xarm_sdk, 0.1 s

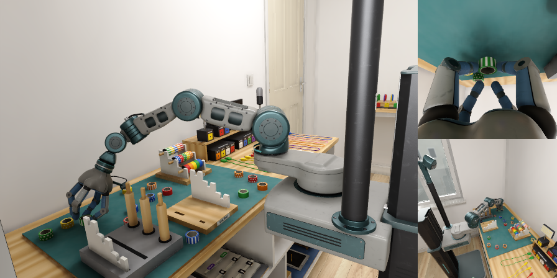R 697 414 842, 16 56 -81, -53 74 41, 42, tips 0 -36 157, 37 0 157, 0 25 154, -24 0 154. Base. Camera -181 799 1294, 61 -75 -26, -78 -62 -7
arm.set_servo_cartesian([697.4, 413.5, 841.8, 153.2, 24.5, -156.3])
arm.set_gripper_position(221)
arm.move_thumb(0.0, -35.7, 156.6)
arm.move_index(36.9, 0.0, 157.0)
arm.move_middle(0.0, 25.0, 153.6)
arm.move_ring(-23.6, 0.0, 153.5)
base.move(0.0, 0.0, 0.0)

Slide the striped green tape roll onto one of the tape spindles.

arm.set_servo_cartesian([686.8, 409.7, 886.6, 153.2, 24.5, -154.8])
arm.set_gripper_position(144)
arm.move_thumb(0.0, -28.8, 154.7)
arm.move_index(25.4, 0.0, 153.4)
arm.move_middle(0.0, 24.7, 153.9)
arm.move_ring(-23.0, 0.0, 153.3)
